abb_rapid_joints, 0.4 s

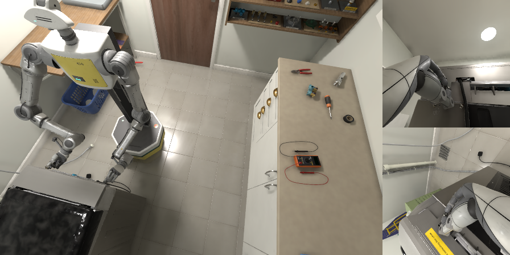R joints 38 31 -83 94 -12 -100 -88, 622 -215 -11, 94 -34 9, -6 -42 -91, 4, tips 17 37 122, 18 66 124, 7 47 80, -11 44 71. L joints 9 7 -27 65 32 62 8, 644 171 -10, 93 -35 7, -9 -42 -90, 4, tips 17 -36 122, 19 -64 123, 7 -47 80, -11 -44 71. Torso joints 821. Base. Camera 708 713 1090, -44 -7 -90, -17 99 1
T_ROB_R: MoveAbsJ [37.6,31.5,-83.2,94.2,-12.2,-99.7,-88.1], vmax, fine, tool0;
T_ROB_R: g_MoveTo 3.5;
T_ROB_R: Set_thumb [17.5,36.8,121.6];
T_ROB_R: Set_index [18.3,66.4,124.1];
T_ROB_R: Set_middle [7.1,46.7,79.9];
T_ROB_R: Set_ring [-11.1,43.6,71.1];
T_ROB_L: MoveAbsJ [8.7,7.3,-27.0,64.9,31.6,61.6,7.6], vmax, fine, tool0;
T_ROB_L: g_MoveTo 4.0;
T_ROB_L: Set_thumb [17.2,-35.5,122.3];
T_ROB_L: Set_index [18.6,-64.5,123.2];
T_ROB_L: Set_middle [7.2,-46.9,79.7];
T_ROB_L: Set_ring [-11.0,-43.7,70.9];
Set_torso [820.6];
Set_base [0.0,0.0,0.0];

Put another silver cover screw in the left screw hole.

T_ROB_R: MoveAbsJ [37.1,31.7,-83.2,95.3,-12.5,-100.8,-88.2], vmax, fine, tool0;
T_ROB_R: g_MoveTo 7.5;
T_ROB_R: Set_thumb [16.5,32.8,124.6];
T_ROB_R: Set_index [18.2,66.2,124.0];
T_ROB_R: Set_middle [7.1,46.8,79.8];
T_ROB_R: Set_ring [-11.1,43.5,70.3];
T_ROB_L: MoveAbsJ [7.3,7.4,-26.9,66.8,31.1,61.0,7.3], vmax, fine, tool0;
T_ROB_L: g_MoveTo 6.0;
T_ROB_L: Set_thumb [17.1,-35.9,122.2];
T_ROB_L: Set_index [17.6,-68.4,125.2];
T_ROB_L: Set_middle [7.1,-47.0,79.9];
T_ROB_L: Set_ring [-11.0,-43.8,70.4];
Set_base [0.2,0.0,0.0];
